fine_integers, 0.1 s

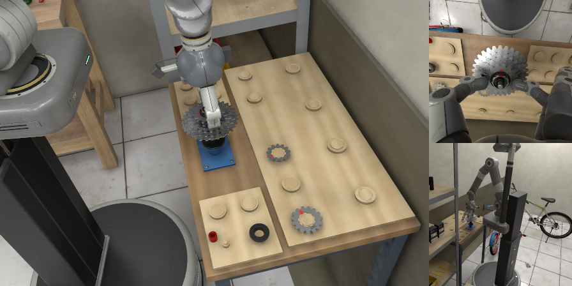R 427 19 948, 0 0 -100, -23 97 0, 46, tips 0 -36 157, 30 120 162, 0 34 160, -30 123 159. Base. Camera 507 -669 1567, -8 68 -73, 99 0 -11
42723,1882,94783,-3555,31194,-35,4615,0,-3580,15750,3034,11953,16151,0,3365,15980,-3034,12251,15863,0,0,0

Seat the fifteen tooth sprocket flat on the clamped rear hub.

42728,1887,95024,-3554,31195,-37,4693,0,-3614,15762,3034,12308,15797,0,3360,15969,-3034,12335,15783,12,-4,0
